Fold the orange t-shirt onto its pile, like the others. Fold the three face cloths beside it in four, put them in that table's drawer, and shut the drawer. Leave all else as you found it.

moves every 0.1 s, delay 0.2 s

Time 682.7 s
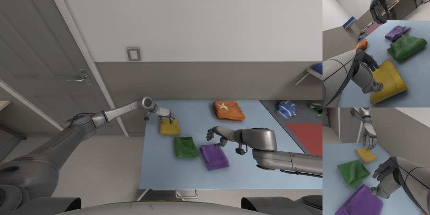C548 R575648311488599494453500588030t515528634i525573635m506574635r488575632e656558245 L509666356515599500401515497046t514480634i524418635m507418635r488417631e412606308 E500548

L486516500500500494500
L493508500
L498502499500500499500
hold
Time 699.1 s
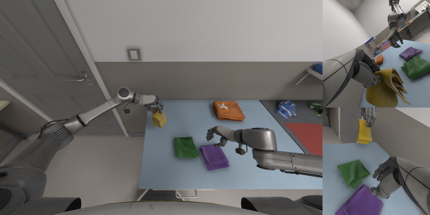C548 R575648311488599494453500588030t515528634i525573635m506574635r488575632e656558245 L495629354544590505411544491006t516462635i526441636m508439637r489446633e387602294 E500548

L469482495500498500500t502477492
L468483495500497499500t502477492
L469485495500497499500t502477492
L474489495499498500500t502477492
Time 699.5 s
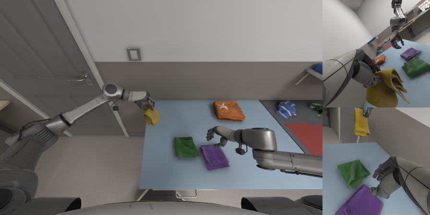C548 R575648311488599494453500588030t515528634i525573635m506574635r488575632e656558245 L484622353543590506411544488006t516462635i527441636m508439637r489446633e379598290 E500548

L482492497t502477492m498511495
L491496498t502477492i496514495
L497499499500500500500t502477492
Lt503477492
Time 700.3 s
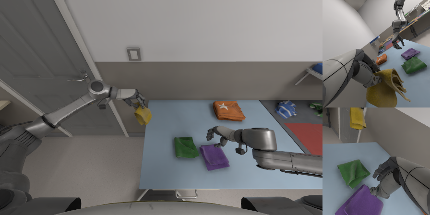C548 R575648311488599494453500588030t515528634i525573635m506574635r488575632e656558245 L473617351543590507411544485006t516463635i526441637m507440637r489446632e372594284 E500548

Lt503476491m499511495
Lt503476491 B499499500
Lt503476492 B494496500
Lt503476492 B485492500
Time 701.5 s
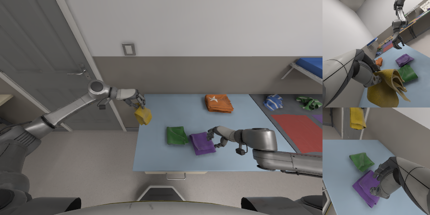C548 R575648310488599494453500588030t515528634i525573635m506574635r488575632e658558241 L473617351543590507411544485006t516463635i527442636m506440638r489446632e374594281 E500548

Lt503476491 B441465500
Lt503476491 B444466501
Lt503476491 B448469501
Lt503476491 B455473500
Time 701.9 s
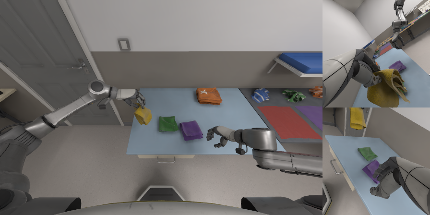C548 R575648311488599494453500588030t515528634i525573635m506574635r488575632e658558242 L473617351543590507411544485006t516463635i527442636m506440638r489446632e373594282 E500548

Lt503476491 B461477499
L498500501t503476492 B469481500
Lt503476492 B477486500
Lt503476491 B487492500
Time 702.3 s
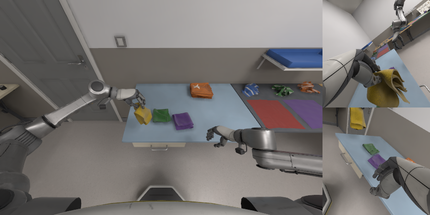C548 R575648312488599494453499588030t515528634i525573635m506574635r488575632e656559245 L472617352543590507411544485006t516463635i527442636m506440637r489446632e372594284 E500548

Lt503476491
Lt503476491
Lt503476491
Lt503476491
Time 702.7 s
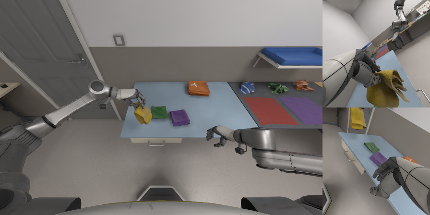C548 R574648312488599494453499588030t515528634i525573635m506574635r488575632e655559247 L472617352543590508411544485006t516463635i527442636m506440638r489446632e371594286 E500548

R500499496500500500500 Lt503476491
R500499497 Lt503476491
Lt503476492
Lt503476492
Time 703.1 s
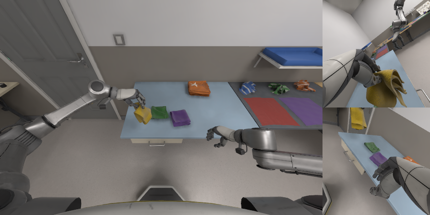C548 R575648311488599494453500588030t515528634i525573635m506574635r488575632e656558245 L473617351543590507411544485006t516463635i527442636m506440638r489446632e372594284 E500548

Lt503476491
Lt503476491
Lt503476491
Lt503476491
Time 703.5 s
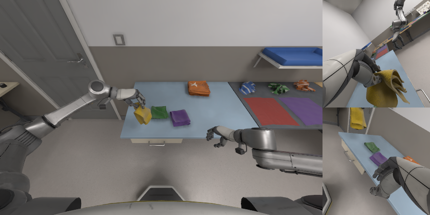C548 R575648311488599494453500588030t515528634i525573635m506574635r488575632e656559245 L473617351543590507411544485006t516463635i527442636m506440638r489446632e372594284 E500548

Lt503476491
Lt503476491
R500500499 L499500499t503476491
R500504499e500505501 L500504499t503476492e501505501
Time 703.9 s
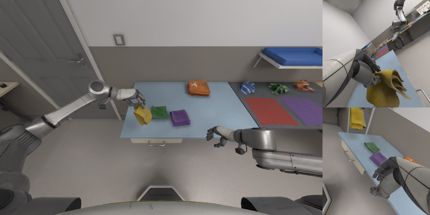C548 R575648311488599494453500588030t515528634i525573635m506574635r488575632e656559245 L473617351543590507411544485006t516463635i527442636m506440638r489446632e372594284 E500548

R499511499e500512502 L500510499t503476492e501512501
R499518499e500520502 L500517499t503476491e501519501
R500523499e500525501 L499523499t503476491e501524500
R500526499e500528501 L499527499t503476491e502526500
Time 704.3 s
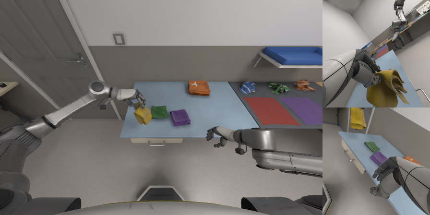C548 R575649311488599494453500588030t515528634i525573635m506574635r488575632e656559245 L473618351543590507411544485006t516463635i527442636m506440638r489446632e372594285 E500548

R499525499e500526501 L499525499t503476491e502525500
R500522499e500523501 L500521499t503476491e501522501
R500520499e500522501 L500520499t503476491e501522501
R500519499e500521501 L500519499t503476491e501521501
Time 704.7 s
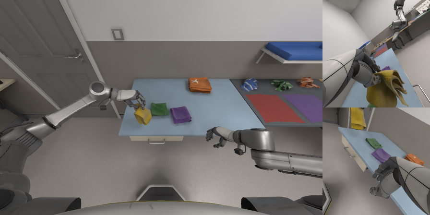C548 R575650311488599494453500588030t515528634i525573635m506574635r488575632e656560245 L473619351543590507411544485006t516463635i527442636m506440638r489446632e372595284 E500548

R500519499e500520502 L499519499t503476491e501521501
R500519499e500520502 L499519499t503476492e501520501
R500519499e500521501 L499519499t503476492e501521501
R499515499e500518501 L500515499t503476491e500519502
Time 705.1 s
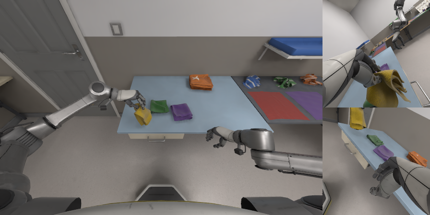C548 R575650311488599494453500588030t515528634i525573635m506574635r488575632e656561245 L473619351543590507411544485006t516463635i527442636m506440638r489446632e372596284 E500548

R499509499e500511501 L500509499t503476491e500513503
Lt503476491e500505502
Lt503476491
Lt503476491
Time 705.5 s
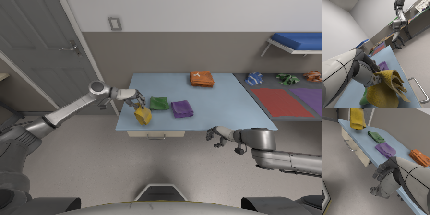C548 R575648311488599494453500588030t515528634i525573635m506574635r488575632e656559245 L473617351543590507411544485006t516463635i527442636m506440638r489446632e372594285 E500548

Lt503476491
R500500499 Lt503476491
Lt503476492
Lt503476492
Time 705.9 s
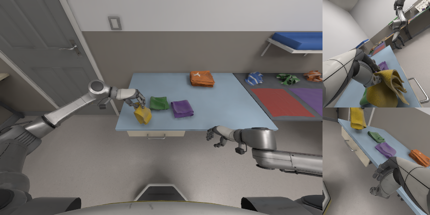C548 R575648311488599494453500588030t515528634i525573635m506574635r488575632e656559245 L473617352543590507411544485006t516463635i527442636m506440638r489446632e372594285 E500548

Lt503476491
Lt503476491
Rt500502500r500498500 Lt503476491
R492499498501501500500r500497500 Lt503476491
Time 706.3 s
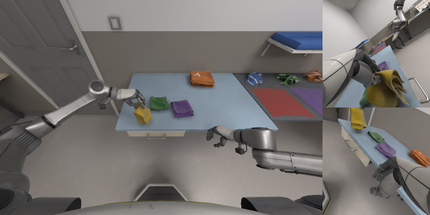C548 R575648311488599494453500588030t515528634i525573635m506574635r488575632e656559245 L473617352543590507411544485006t516463635i527442636m506440638r489446632e372594285 E500548

R483500498503503500500t501507499i500498500m500499500 Lt503476491
R473500498506506500500t500501500i500500501m500500501 Lt503476491
R465500498508507501500i500498500m500497500 Lt503476491
R461500498508508501500t500505499i500497499m500498500 Lt503476491
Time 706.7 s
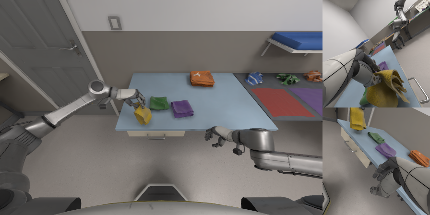C548 R570648311488599497456498590025t515532634i525573635m506574635r488572632e655567246 L473617352543590507411544485006t516463635i527442636m506440638r489446632e372594285 E500548

R461501499508508501500t500499500i500498500 Lt503476492
R460501499508508501500e475562509 Lt503476492
R460502499508508501500e470562509 Lt503476491
R461501499508507501500e465560508 Lt503476491
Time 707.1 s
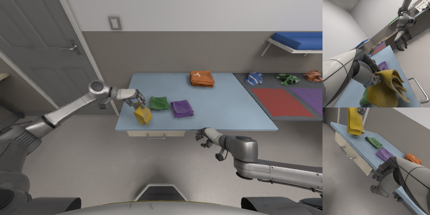C548 R556649311487599508465488593021t516534634i525570635m506572635r488572632e651586247 L473617352543590507411544485006t516463635i527442636m506440638r489446632e372594285 E500548

R461502498508507501500e460558506 Lt503476491
R461502499509507500500e455554506 Lt503476491
R461503499509507500500e452550505 Lt503476491
R460505500509507500500e449545504 Lt503476491
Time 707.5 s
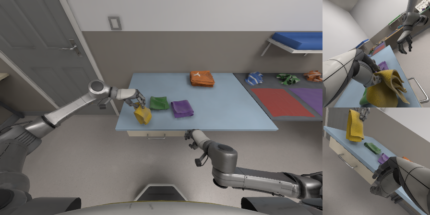C548 R538649312487597523478475594025t515531634i525571636m506572635r488572632e631617250 L473617352543590507411544485006t516463635i527442636m506440638r489446632e372594285 E500548

R458507501509506499500e447541504 Lt503476491
R458508502509506499500e447535504 Lt503476492
R458509502509506499500e449529503 Lt503476492
R460511503509506499500e452523502 Lt503476491
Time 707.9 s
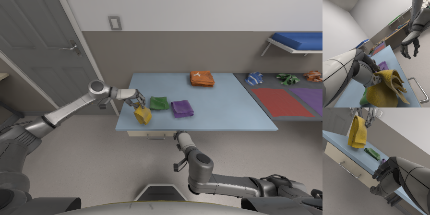C548 R523651313490593535486464592025t515531634i525571636m506572635r488572632e615631251 L473617352543590507411544485006t516463635i527442636m506440638r489446632e372594285 E500548

R463513503510506499500e456518502 Lt503476491
R468514505509505500500 Lt503476491
R472516506508505500500 Lt503476491
R477521510507504500500 Lt503476491
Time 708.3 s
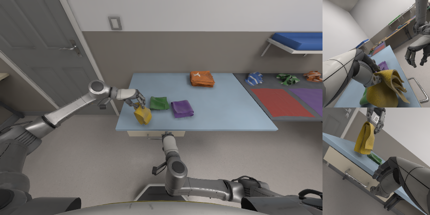C548 R506656315496588548493452587025t515531634i525571636m506572635r488572632e594642252 L473617352543590507411544485006t516463635i527442636m506440638r489446632e372594285 E500548

R481526514505503500500 Lt503476491
R487524514503502501500e485502509 Lt503476491
R492520511502501501500e490500509 Lt503476491
R496512506 Lt503476492
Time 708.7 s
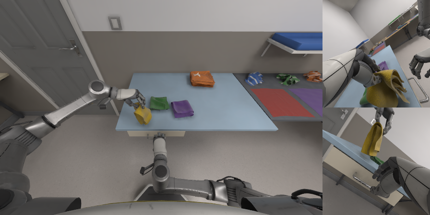C548 R495665320500582557498443582025t515531634i525571636m506572635r488572632e582646252 L473617352543590507411544485006t516463635i527442636m506440638r489446632e373594285 E500548

R499504502501500500500 Lt503476492
Lt503476491
Lt503476491
Lt503476491
